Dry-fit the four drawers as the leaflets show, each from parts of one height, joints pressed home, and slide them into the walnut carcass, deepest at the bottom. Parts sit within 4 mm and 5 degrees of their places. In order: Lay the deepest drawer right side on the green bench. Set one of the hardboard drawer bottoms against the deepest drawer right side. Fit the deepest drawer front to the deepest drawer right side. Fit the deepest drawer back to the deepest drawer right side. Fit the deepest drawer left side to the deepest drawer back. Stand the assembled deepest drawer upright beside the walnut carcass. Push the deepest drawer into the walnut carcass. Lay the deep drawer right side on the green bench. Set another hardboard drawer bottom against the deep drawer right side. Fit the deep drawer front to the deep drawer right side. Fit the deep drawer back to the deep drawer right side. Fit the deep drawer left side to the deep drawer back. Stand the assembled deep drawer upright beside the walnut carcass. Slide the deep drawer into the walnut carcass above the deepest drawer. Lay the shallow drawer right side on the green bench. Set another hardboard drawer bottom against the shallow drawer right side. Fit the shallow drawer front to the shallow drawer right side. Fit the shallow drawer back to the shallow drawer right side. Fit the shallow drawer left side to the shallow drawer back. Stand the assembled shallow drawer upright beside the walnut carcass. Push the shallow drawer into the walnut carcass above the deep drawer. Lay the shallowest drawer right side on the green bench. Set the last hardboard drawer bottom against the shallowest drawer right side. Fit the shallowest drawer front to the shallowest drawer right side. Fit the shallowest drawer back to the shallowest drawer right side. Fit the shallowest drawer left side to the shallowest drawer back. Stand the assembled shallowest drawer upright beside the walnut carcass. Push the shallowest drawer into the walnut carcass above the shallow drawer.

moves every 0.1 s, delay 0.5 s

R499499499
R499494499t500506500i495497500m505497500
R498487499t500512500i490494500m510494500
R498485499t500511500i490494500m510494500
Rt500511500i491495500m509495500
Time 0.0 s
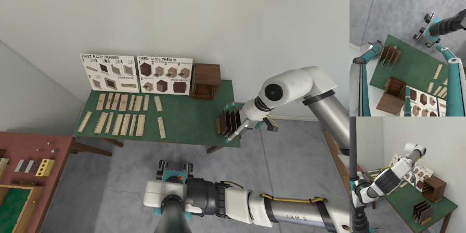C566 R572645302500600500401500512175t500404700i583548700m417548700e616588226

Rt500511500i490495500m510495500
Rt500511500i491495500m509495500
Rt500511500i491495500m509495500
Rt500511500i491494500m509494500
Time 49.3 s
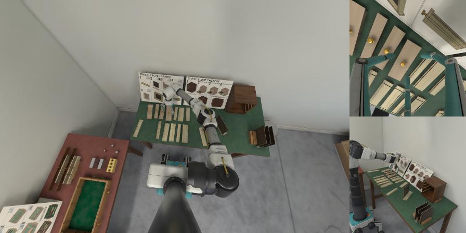C567 R487785392500600500600500497087t500450699i543525699m457525699e549692331

hold
hold
hold
hold
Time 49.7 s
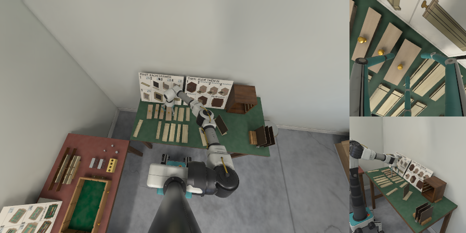C567 R488792392500600500600500497087t500450699i543525699m457525699e547694329

hold
R499500499
R498500499
hold
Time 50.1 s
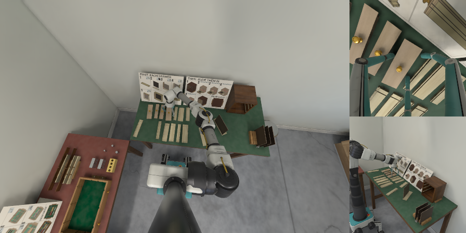C567 R489794392500600500600500497087t500450699i543525699m457525699e547695329

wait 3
Rt500505500i496497500m504498500
hold
Rt500505500i496497500m504498500
Rt500505500i496498500m504497500
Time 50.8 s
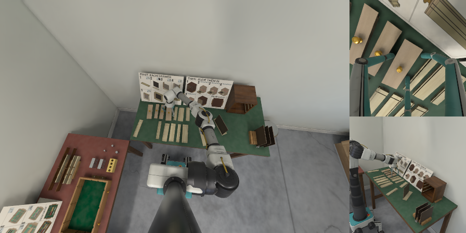C567 R488795392500600500600500497087t500450699i543525699m457525699e546695329

Rt500500501i496498500m504497500
Rt500499500i496497500m504498500
Ri496497500m499500500
Ri496497500m499501500
Ri496497500
Ri496497500
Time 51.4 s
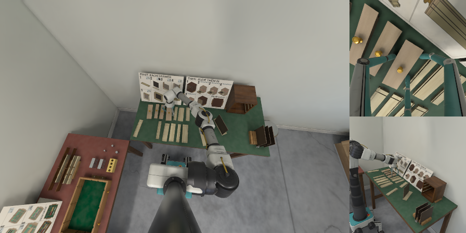C567 R488795392500600500600500497076t500455699i538522699m462522699e546695329

Rt500503500m504497500
Rt500512499i488492498m514492498
Rt500519497i479487494m522487495
Rt500522496i478485493m520487494
R499495499t500527495i483483495m515485496
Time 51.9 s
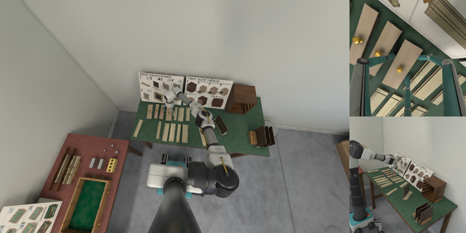C567 R488795392500600500600500497073t500453699i533520700m463522699e546695329

R499487499t500525496i493481497m506484498
R500478499i497480497m503483498
R500469499i497479496m503482497
R500465499i498479497m502482497
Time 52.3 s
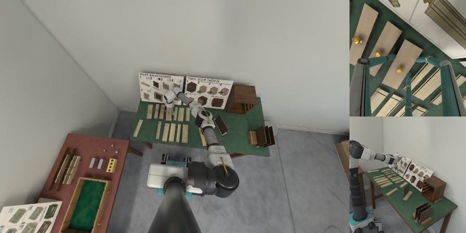C567 R488795392500600500600500497054t500455699i519519697m479519697e546695329

R499466499i499479497m501482497
R499473498
Ri486486495m513488496
hold
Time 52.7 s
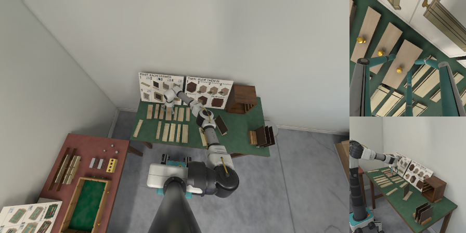C567 R488789392500600500600500497052t500455699i518517697m480518698e549693330

hold
Ri490484495m509486496
hold
hold
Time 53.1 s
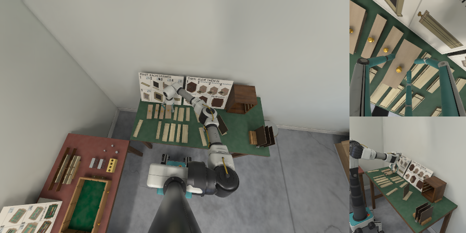C567 R488780392500600500600500497052t500454699i518517697m480517697e553689332

Ri492483496m508486496 B500494500
B500484500
R501498499 B500471499
Ri492482495m507485496 B500459499
B500449499
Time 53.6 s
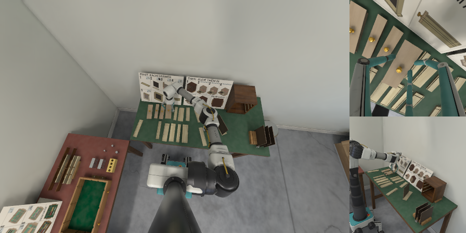C567 R488780392500600500600500497049t500455699i515518697m483518697e552689332

B499442499
B499438499
Ri493481496m507484496 B499435498
B500435498
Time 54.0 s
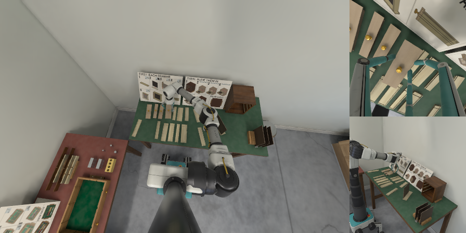C567 R492780391501600500600499497049t500455699i515518697m483518697e561688331

B500437499
B500442499
B499448499
Ri494480495m506484496 B500456499
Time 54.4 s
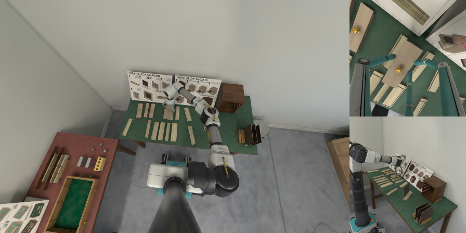C567 R490779392500600500600500497049t500455699i515518697m483517697e559689331

B500466499
B500477499
B500489499
hold
